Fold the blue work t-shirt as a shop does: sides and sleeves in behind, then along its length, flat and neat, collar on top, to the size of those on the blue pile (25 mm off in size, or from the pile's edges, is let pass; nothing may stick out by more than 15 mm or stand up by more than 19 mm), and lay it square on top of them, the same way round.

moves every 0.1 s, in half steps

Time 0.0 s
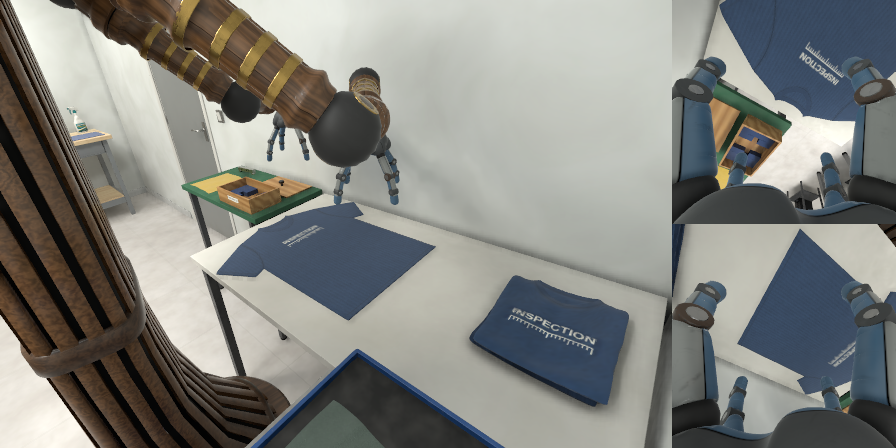C528 R515594479500600500444500583195t500390679i609500679m500609679r391500679e497528376 L447594596500600500556500417195t500610679i610500679m500390679r390500679e429529493

R497498499 L497498499
Li503500499r497500499
Li513500495r487500495
Li523500489r477500489
Li525500486r471500483
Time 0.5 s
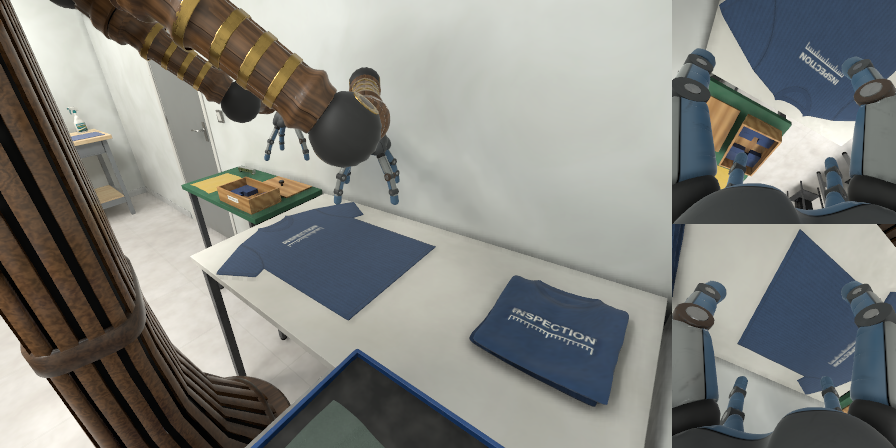C528 R515594479500600500444500583195t500390679i609500679m500609679r391500679e497528376 L447593596500600500556500417195t500610679i626500672m500390679r374500672e429529493

Li523500484r477500484
Li515500488r485500489
Li510500492r492500494
hold
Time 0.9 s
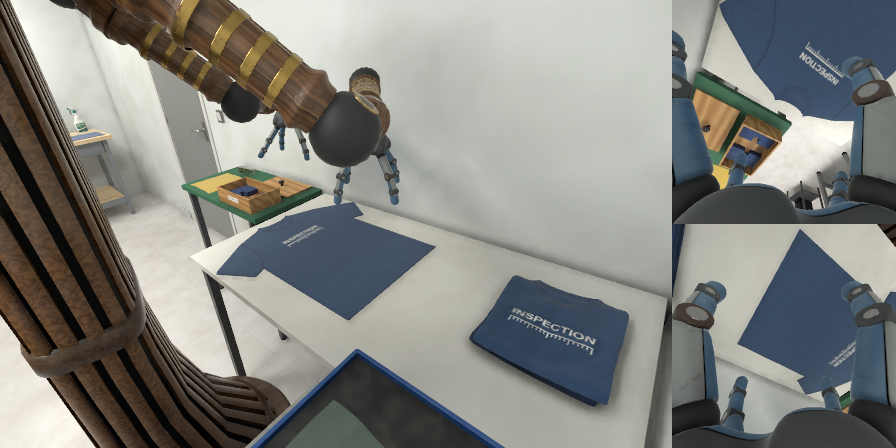C528 R515594479500600500444500583195t500390679i609500679m500609679r391500679e497528376 L447593596500600500556500417195t500610679i644500659m500390679r355500658e429529493

hold
Ri503500499r497500499
Ri513500494r487500494
Ri523500489r477500489
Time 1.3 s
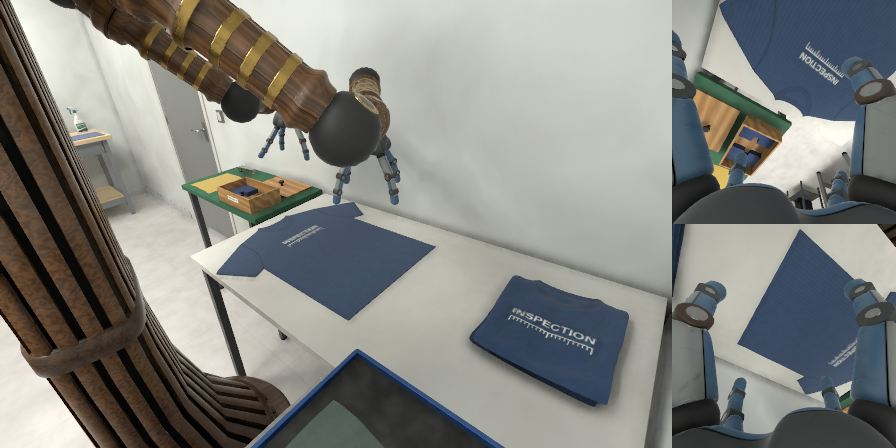C528 R515594479500600500444500583195t500390679i613500678m500609679r387500678e497528376 L447593596500600500556500417195t500610679i646500657m500390679r355500659e429529493

Ri526500486r474500486
Ri522500486r478500486
Ri516500488r484500488
hold
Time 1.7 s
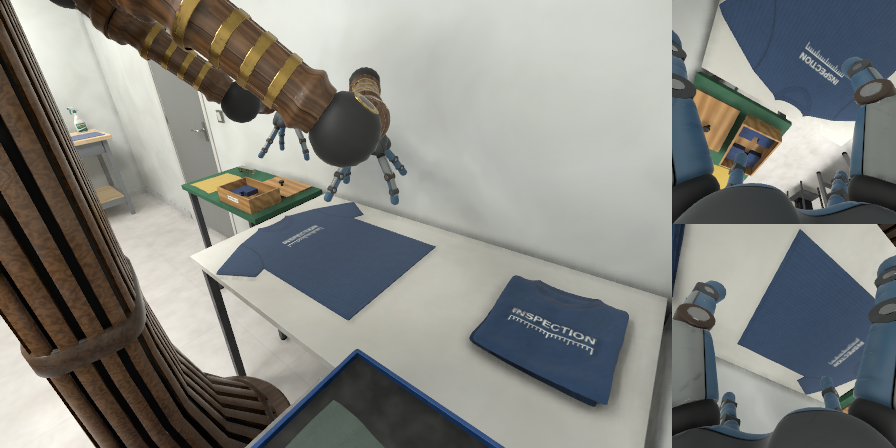C528 R515594479500600500444500583195t500390679i641500662m500609679r359500662e497528376 L447593596500600500556500417195t500610679i646500657m500390679r355500659e429529493

hold
Rt500501500 L496500500t500499500m500501500
R496498495500506500500t500506500m500494500 L489498494500506500500t500494500m500506500
R494498492500514500500t500511500m500489500 L482498488500514500500t500488500m500512500
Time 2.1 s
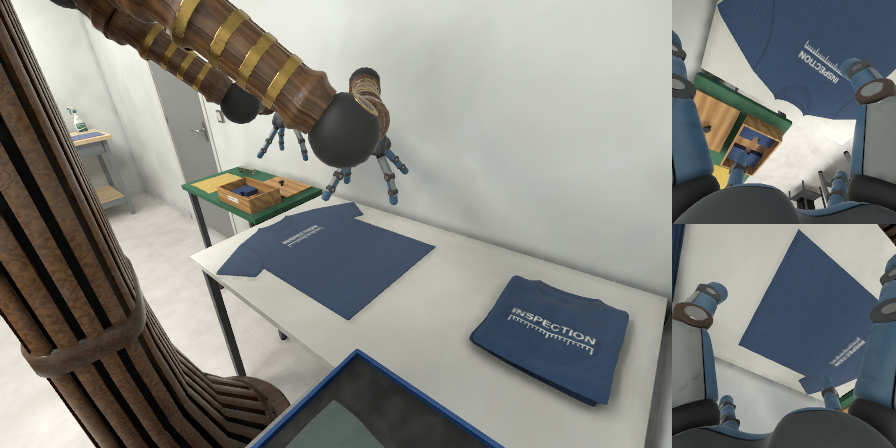C528 R514594479499600500447500585192t500394679i646500658m500606679r354500658e497529376 L446593595500600500553500415192t500606679i646500657m500394679r355500659e428529493

R494496490500518500500t500512500m500489500 L476498484500518500500t500489500m500512500
R493496488500520500500t500509500m500489500 L473496483500520500500t500491500m500511500
R492496486500522500500t500506500m500489500 L471498482500522500500t500494500m500511500
R494496485499522498500t500505500m500489500 L470498480500522500500t500495500m500511500
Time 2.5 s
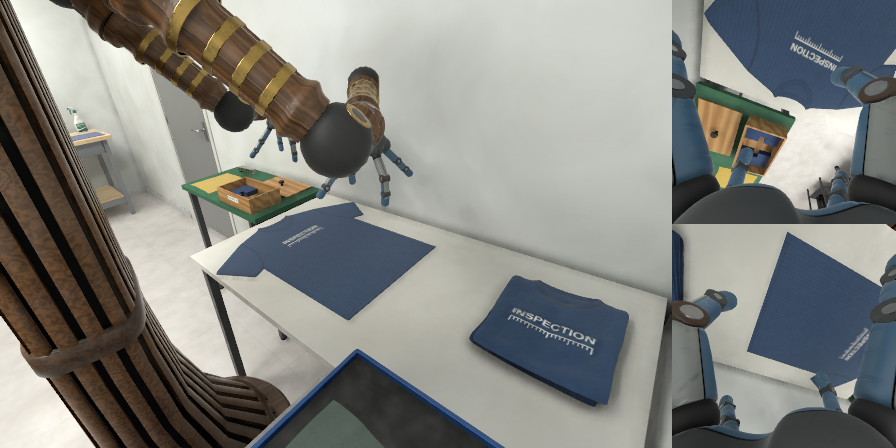C528 R513593476500600500461500592166t500406679i646500658m500592679r354500658e494531374 L440593592500600501539501408165t500594679i646500657m500409679r355500659e424534489

R494498485499524498500t500505500m500489500 L467498479497524499500t500495500m500511500
R494498485500526500500t500507500m500489500 L467498479498526501500t500493500m500511500
R493496483500528500500t500507500m500489500 L467498477500528500500t500492500m500511500
R491496484500530500500t500508500m500489500 L462496477500530500500t500492500m500512500
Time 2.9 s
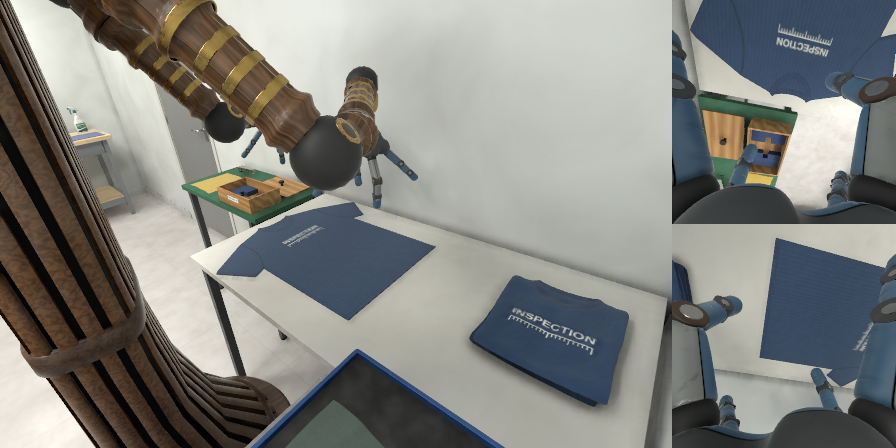C528 R513593473500600500478500598147t500413679i646500658m500580679r354500658e490535371 L434593588500600501522501402147t500587679i646500657m500420679r355500659e417540485

R490496482500530500500t500508500m500489500 L461496475498530501500t500492500m500512500e475520487
R492496482500530500500t500508500m500489500 L461498473498530501500t500492500m500512500e487510484
R492496482500530500500t500508500m500488500 L461498473498530501500t500492500m500512500e496504480
R492496482497532499500t500508500m500488500 L461496475498530501500t500492500m500512500e500500480
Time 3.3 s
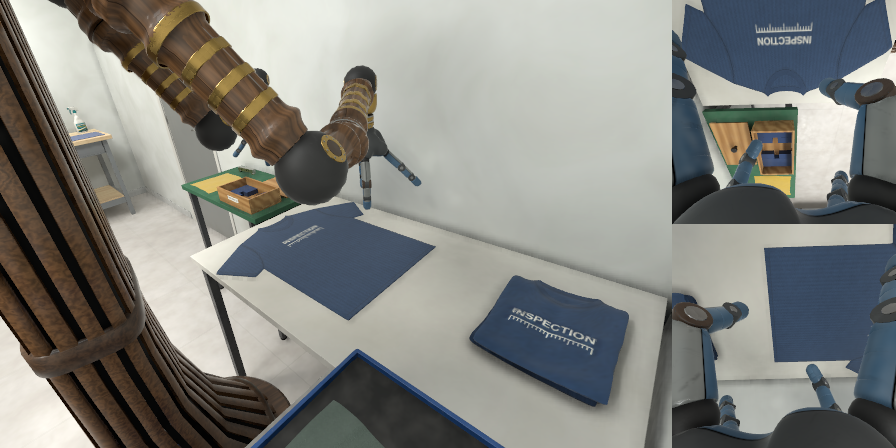C528 R511592469500600501502499600125t500423679i646500658m500567679r354500658e484540369 L426592582500600501498501400123t500577679i646500657m500434679r355500659e412544480

R492496482497532499500t500508500m500488500e488510496 L461496475498530501500t500492500m500512500e500500480
R492496482500530500500t500509500m500487500e497500488 L461496473498532501500t500490500m500512500e500498478
R492496482500530500500t500511500m500487500e508492484 L461498473498532501500t500489500m500513500e502498478
R492494482500530500500t500512500m500487500e513486484 L461496473500530500500t500488500m500513500e502496480
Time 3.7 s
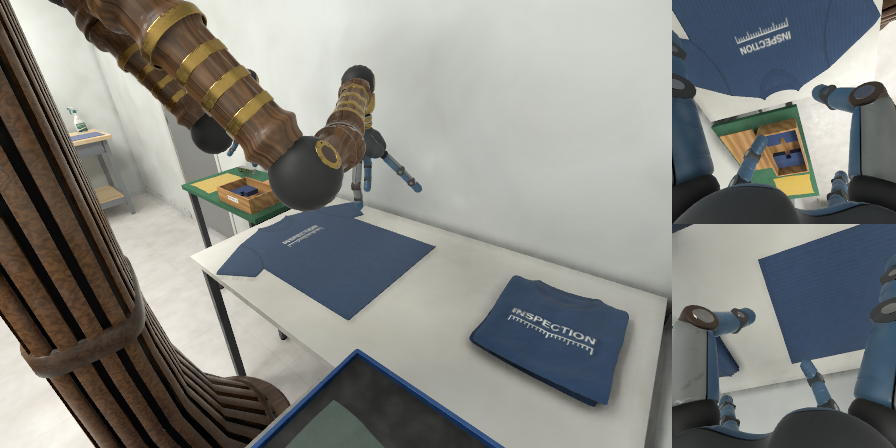C528 R510592465500600500529500596095t500436679i646500658m500551679r354500658e482541366 L417591576501600501471501404094t500564679i646500657m500450679r355500659e411544475

R492494482500530500500t500512500m500487500e515486483 L461496475500528500500t500488500m500513500e505496481
R492496482500530500500t500513500m500487500e516484482 L464498476498528501500t500487500m500513500e506494482
R493496483500528500500t500513500m500494500e516482482 L464498476499528503500t500487500m500506500e508492484
R492496486500526500500t500513499m500494499e517482484 L465498478499526503500t500487500m500506500e510490483
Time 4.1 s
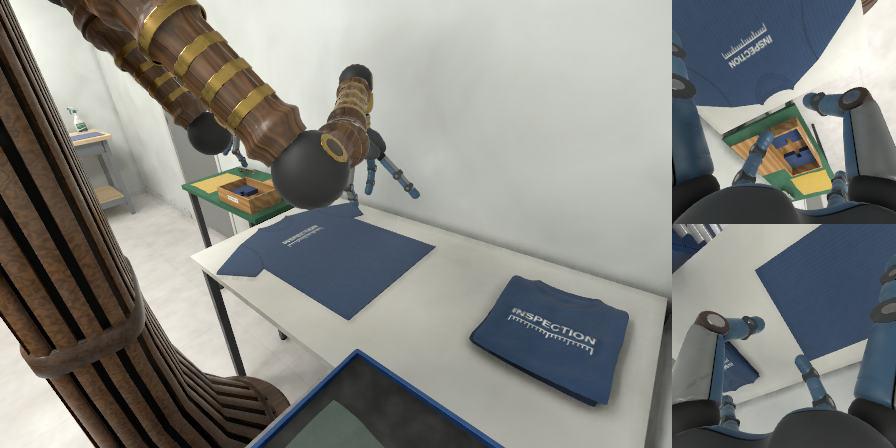C528 R509591461501600500547499588069t500450679i646500658m500539679r354500658e485538361 L410591571501600501453501412067t500550679i646500657m500463679r355500659e412543469

R493496483498524501500t500513499m500496499e515482485 L467498479498526501500t500487500e512488486
R494496485501524502500t500503499m500497499e506490489 L468498481498524501500t500497499m500505498r499500499e514486488
R493496488501522502500t500505498i498500502m500489496r502500502e508490488 L471498482501522502500t500491496i495500504m500514494r501500501e519484488
R493496488500520500500t500501500i500500499m500499500r500500499e515486489 L473498483501520502500t500496500i499500500m500500499r499500499e520484490
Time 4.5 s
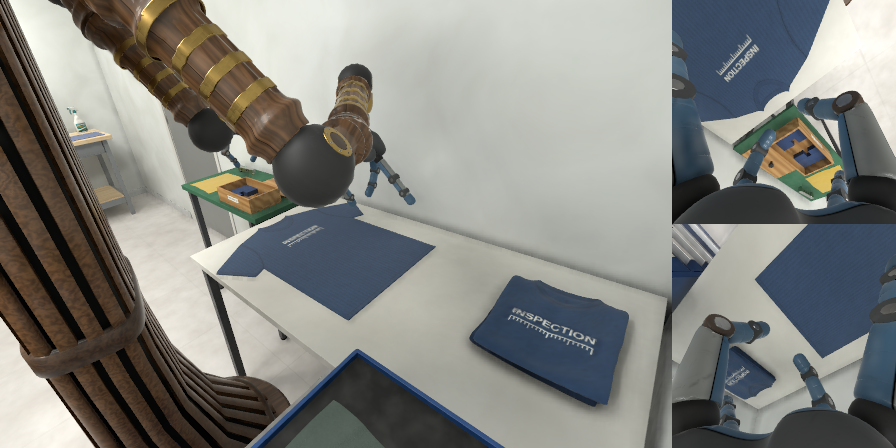C528 R508590458500600500564500577052t500460678i645500658m500532677r355500658e486535357 L403591566501600501435501424046t500537677i644500659m500472676r356500660e414541465

R494496490500516500500t500503501e508490492 L477496486498516501500t500493498i498500501m500505498r499500499e515488494
R494498492500514500500 L480498489498514501500t500491497i495500504m500510496r503500502e507492497
Rt500503501 L484500494t500500501i503500498m500495502r498500498e504496498
R496498500500502500500t500505498i504500497m500493497r496500497 Lt500500501i502500499m500499501r498500498
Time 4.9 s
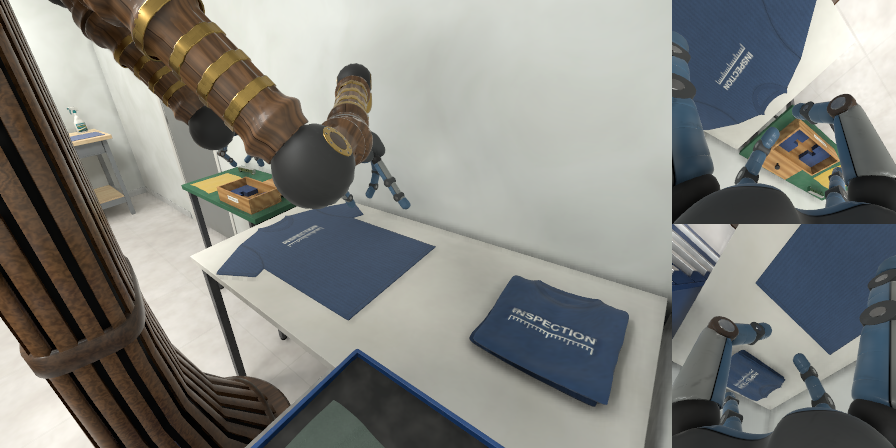C528 R508590456500600500570499571051t500463679i641500662m500534678r359500662e486535355 L400590564500600500429500429038t500531677i643500660m500474676r360500663e416539463

Rt500512495i501500499m500483493r499500499 L496500502500500500500t500505503i504500497m500489504
Rt500501500i504500497m500501501r496500497 L498500501m500494502r495500496
Ri503500497r497500497
Lr495500496
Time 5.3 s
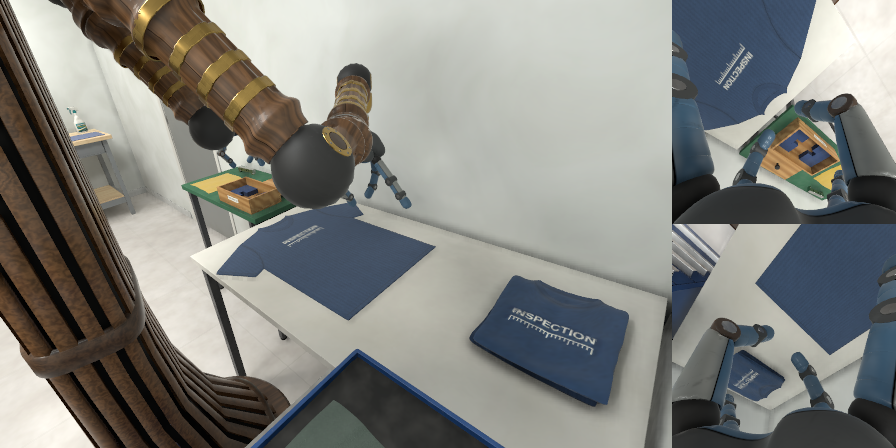C528 R508590456500600500570500571046t500466678i644500659m500532678r356500659e486535355 L400590564500600500429500429049t500535679i646500658m500466678r355500659e416539463

R496496500 L496498500r498500498
R494496500m500502500 L493500499
Lr499500499
hold
Lr497500497
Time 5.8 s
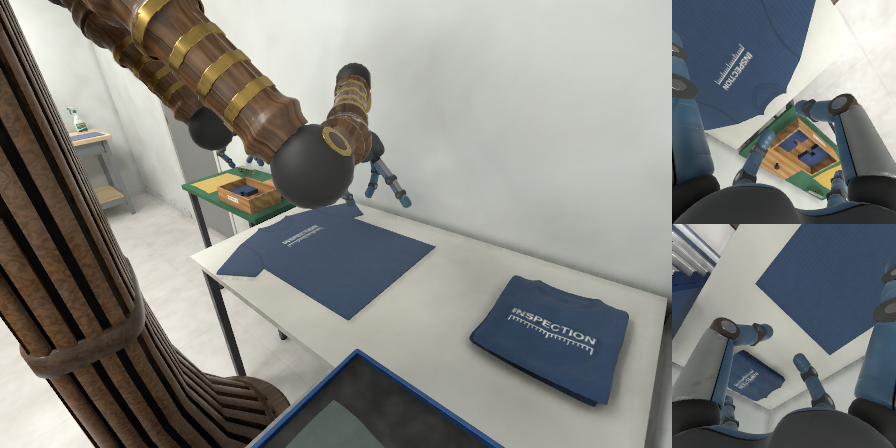C528 R507590456500600500570500571050t500465679i645500658m500534679r355500658e486535355 L399590564500600500429500429049t500535679i646500658m500466679r356500659e416539463

hold
R497500499 L498502501
R497506499e504506505 L498508501r497500497e502508504
R496516500e504516505 L496516500e502518504
R496524502e502526506 L496524500e502528504
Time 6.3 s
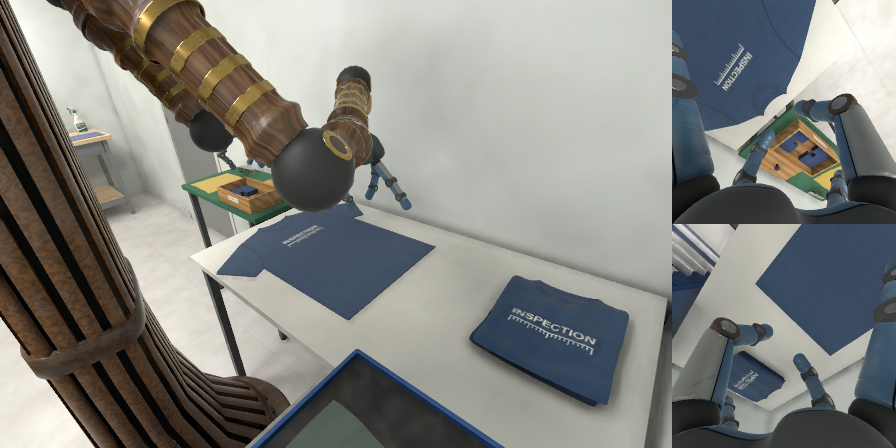C528 R507592456500600500570500571050t500465679i646500658m500535679r354500658e486537355 L399592564500600500429500429049t500535679i646500658m500466679r357500660e416541463

R498530501e502534506 L498532501e502534504
R497540499e502540506 L498540501e501540502
R496548500e500542504 L496548502e501542502
R496550502e500542504 L496552500e498542501
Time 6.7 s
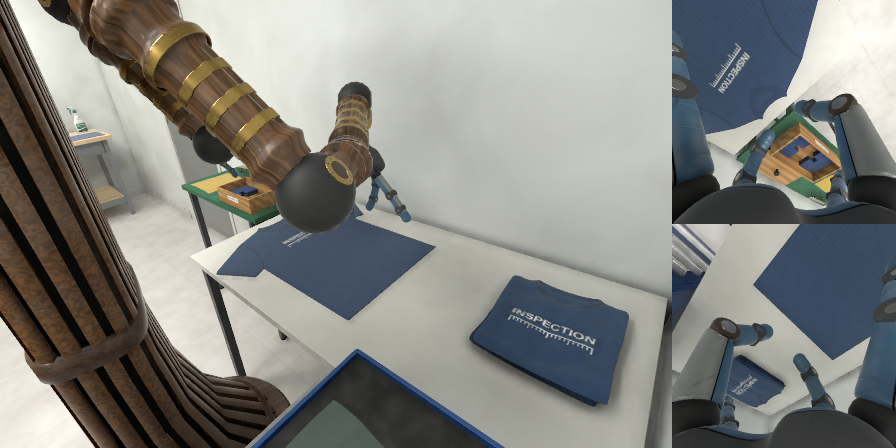C528 R507601456500600500570500571050t500465679i646500658m500535679r354500658e486545355 L399601564500600500429500429049t500535679i646500658m500466679r357500660e416549463

R496544502e502542506 L496546500e498542501
R496540500e502542506 L498542501e501542502
R497540499e502542504 L498542501e501542502
R497540499e502542504 L497542499e501540502
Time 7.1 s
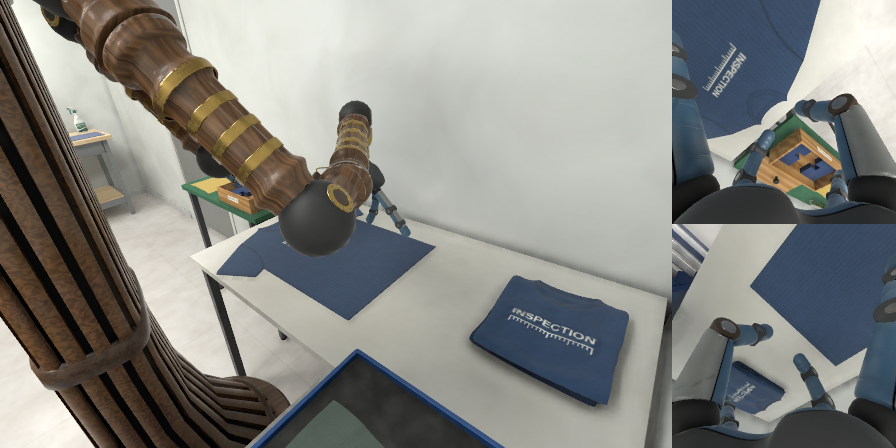C528 R507611456500600500570500571050t500465679i646500658m500535679r354500658e486555355 L399612564500600500429500429049t500535679i646500658m500466679r357500660e416559463

R497538499e502540506 L497538499e502540504
R496538500e502540506 L498538501e502540504
R496538502e504540505 L496538502e502540504
R496540502e504540505 L496542502e502542504
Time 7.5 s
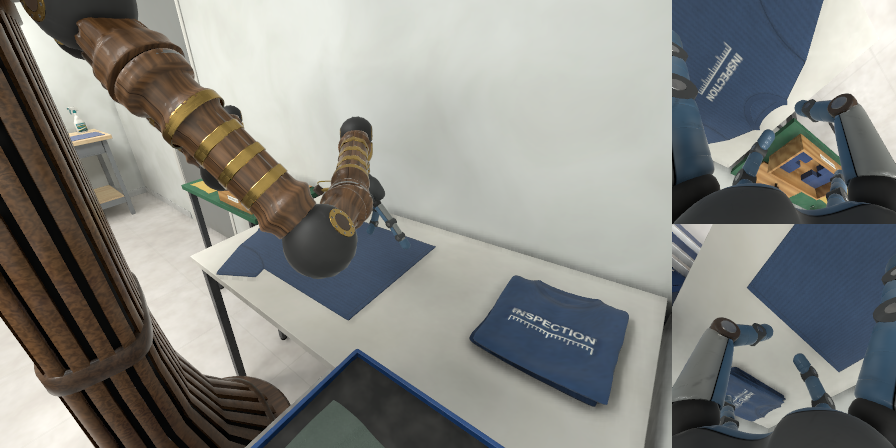C528 R507620456500600500570500571050t500465679i646500658m500535679r354500658e486564355 L399620564500600500429500429049t500535679i646500658m500466679r357500660e416568463

R498542501e502542506 L496544502e501542502
R497540499e502542506 L497542499e501542502
R497540499e502542506 L497540499e501542502
R497540499e502542506 L497542499e499542503
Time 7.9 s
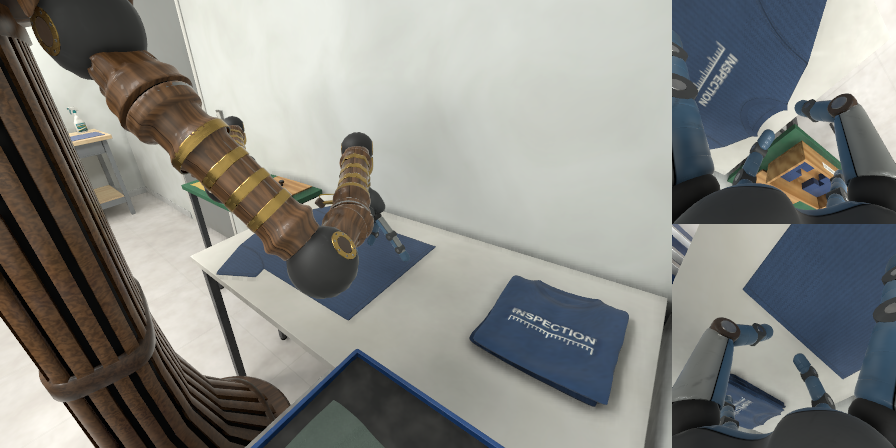C528 R507628456500600500570500571050t500465679i646500658m500535679r354500658e486573355 L399629564500600500429500429049t500535679i646500658m500466679r357500660e416577463

R498538501e502540506 L496540502e500542504
R496538502e504540505 L496540502e502540504
R496538500e504540505 L498540501e502540504
R497540499e502542504 L497542499e501542502
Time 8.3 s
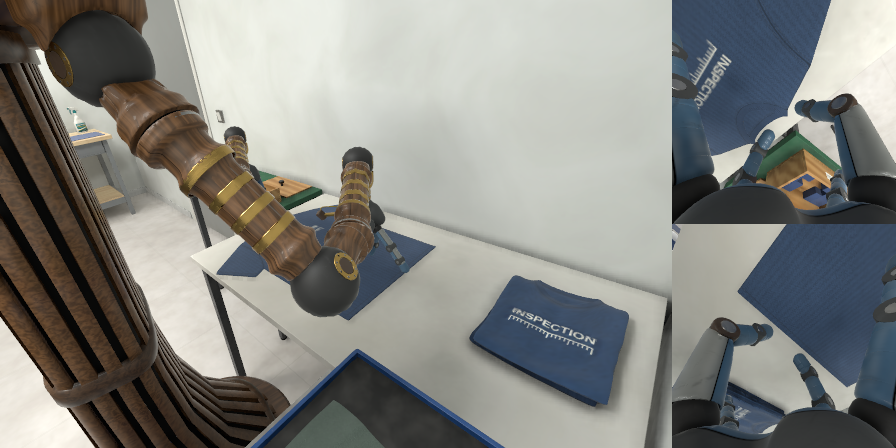C528 R507638456500600500570500571050t500465679i646500658m500535679r354500658e486582355 L399638564500600500429500429049t500535679i646500658m500466679r357500660e416586463

R498542501e502542504 L497542499e499542503
R498542501e502540506 L498542501e501542502
R497538499e502540506 L498540501e502540504
R497538499e502540504 L496540502e501540502
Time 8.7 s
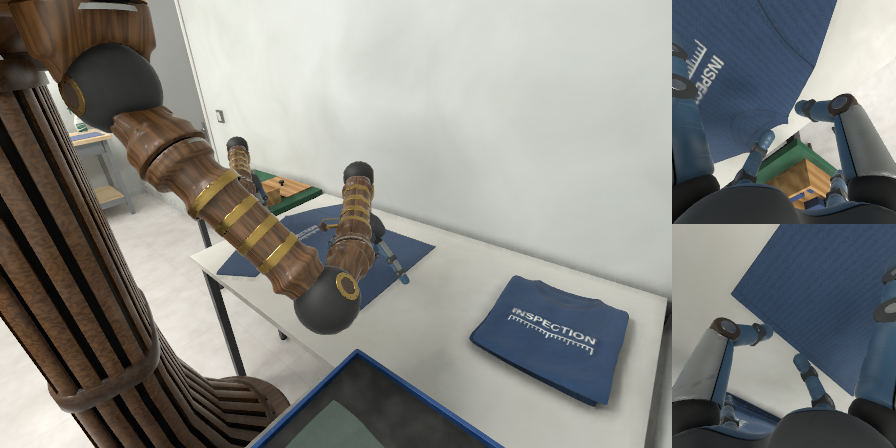C528 R507648456500600500570500571050t500465679i646500658m500535679r354500658e486591355 L399648564500600500429500429049t500535679i646500658m500466679r357500660e416595463

R496538502e502540506 L496538500e501540502
R496534502e504540505 L497536499e502540504
R497528499e507538506 L498530501e502540506
R497520499e506528504 L498522501e502532506
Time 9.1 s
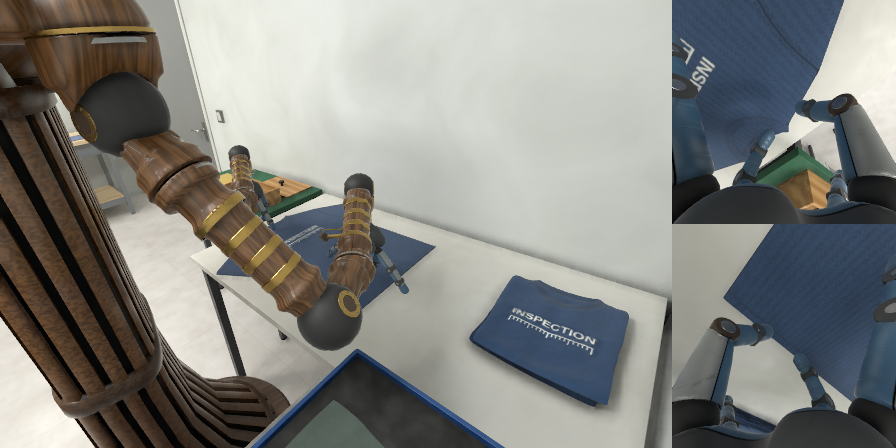C528 R507656456500600500570500571050t500465679i646500658m500535679r354500658e486600355 L399656564500600500429500429049t500535679i646500658m500466679r357500660e416604463

R498512501e504516505 L497512499e502516504
hold
hold
R497508499 L496512500e506494500
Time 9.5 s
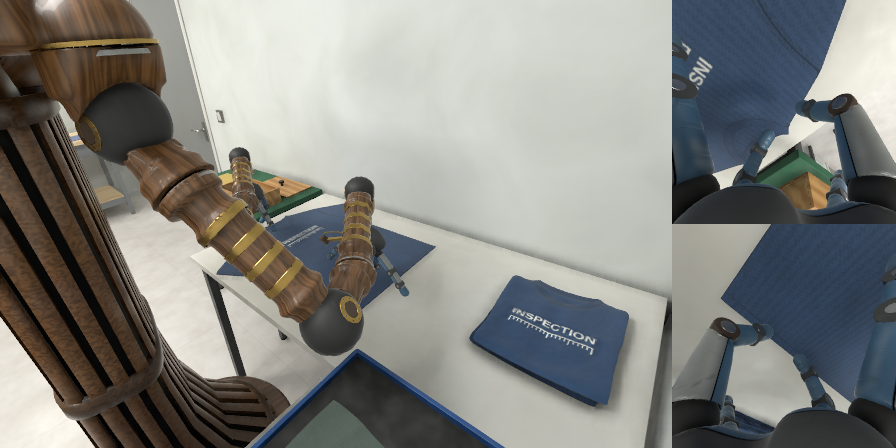C528 R507657456500600500570500571050t500465679i646500658m500535679r354500658e486602355 L399657564500600500429500429049t500535679i646500658m500466679r357500660e416607463

R500518496 L492520497e514486496
R501524493 L491526495e522480495
R501528493498502501500 L493528494e515486494
R500530494 L492530492e501498493
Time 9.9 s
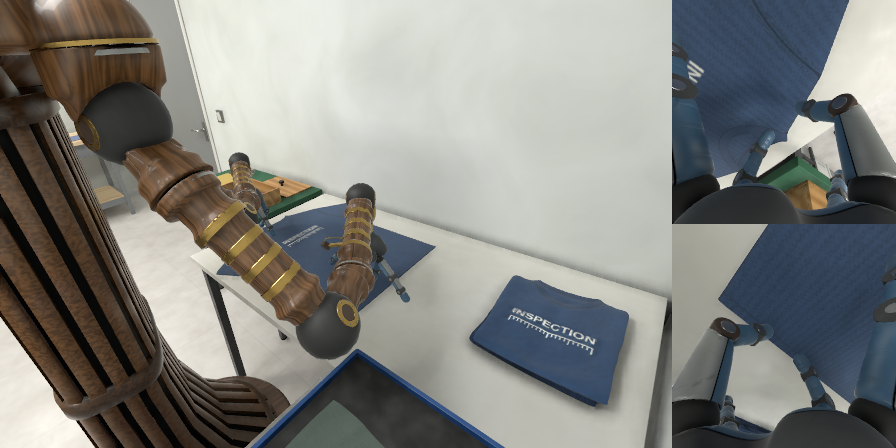C528 R508662455500600500571500571050t500465679i646500658m500535679r354500658e485603354 L398662563501600500429500429049t500535679i646500658m500466679r357500660e419603462

R500528494 L492530492
R501524493 L491526495498500501500
R501520493 L492520497
R499512498 L495514498
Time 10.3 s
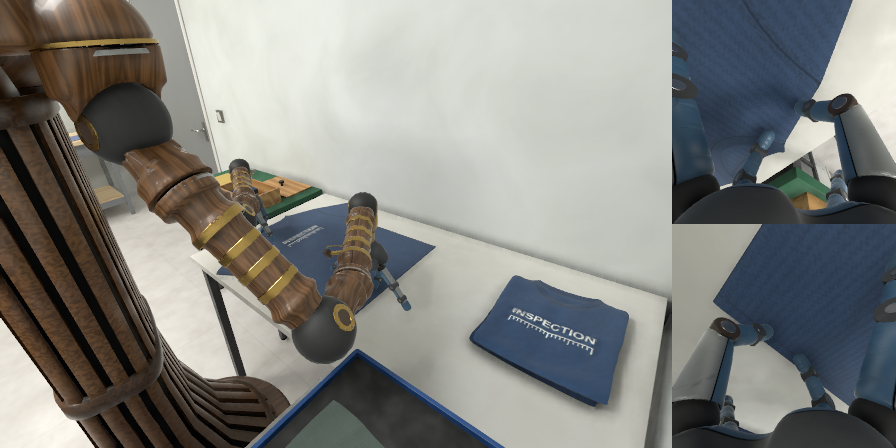C528 R508668454500600499571501570050t500465679i646500658m500535679r354500658e483604353 L397668562500600499429499429049t500535679i646500658m500466679r357500660e418604461

R498506501 L497508499
R498504501 L498506501
R497504499 L498506501
R497504499 L497504499
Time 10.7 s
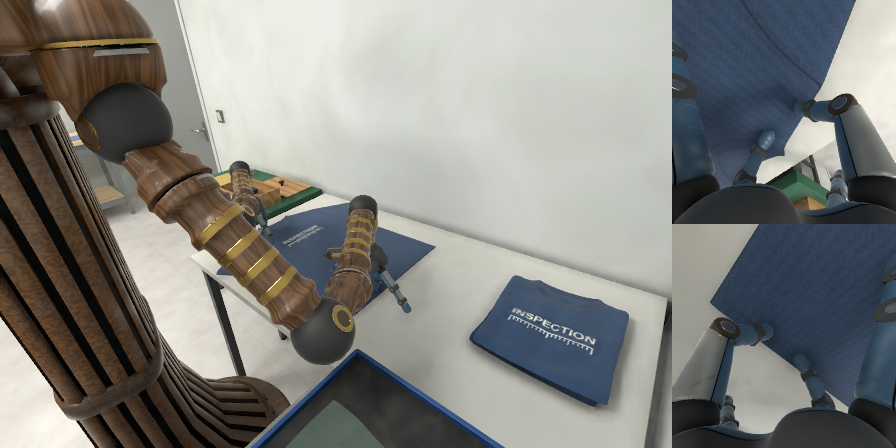C528 R509670453500600500571500570050t500465679i646500658m500535679r354500658e483605353 L397670562500600499429499429049t500535679i646500658m500466678r357500660e418605460

R498504501 L497504499
hold
L498504501m500499501
hold
Rm500501501
Rt500502501m500499501 Lt500498501m500501501r497500497
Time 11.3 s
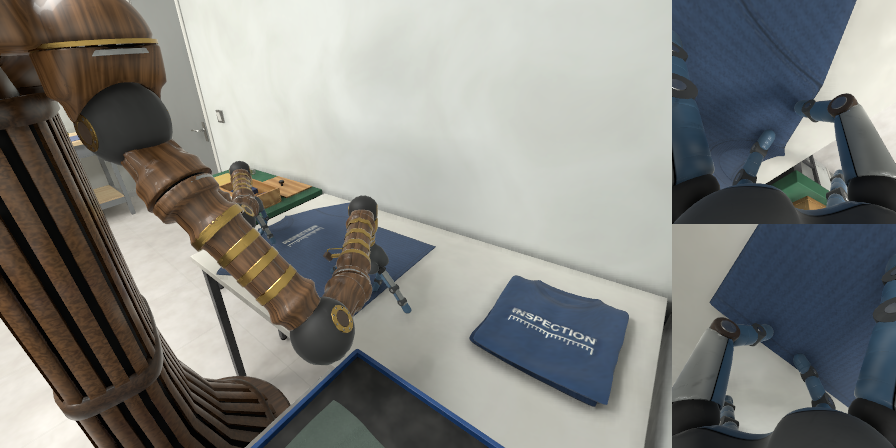C528 R509670454500600500571500570049t500465679i646500658m500534678r354500658e483605353 L397670562500600500429500429049t500535679i646500658m500466678r357500660e418604460

Rt500504500m500496500 Lt500496501m500504501
Rt500505500 Lt500495500
Rt500505500m500495500 Lt500495500m500505500r497500497
Rt500504500 Lt500495500m500505500
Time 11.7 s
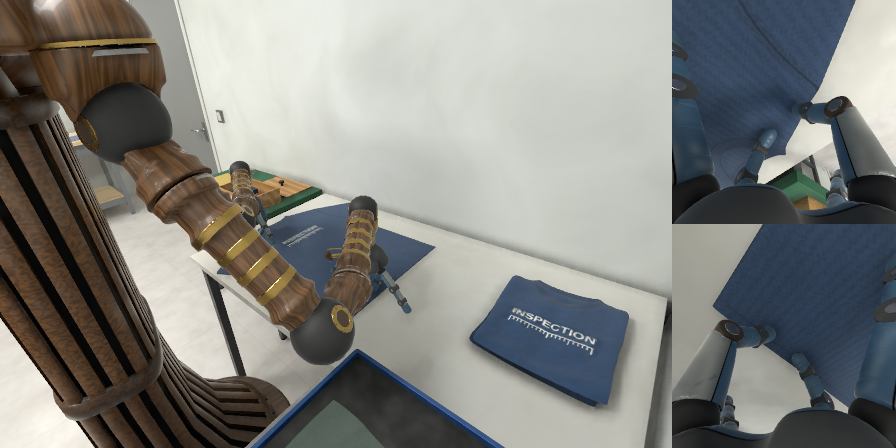C528 R509670454500600500571500570040t500471678i646500658m500531678r354500658e483605353 L397670562500600500429500429039t500529679i646500658m500470679r357500661e418604460

Rt500504500m500496500 Lt500495500m500505500
Rt500504500m500496500 Lt500495500m500504500
Rt500504500m500496500 Lt500495500m500504500
Rt500504501m500496501 Lt500496500m500504500
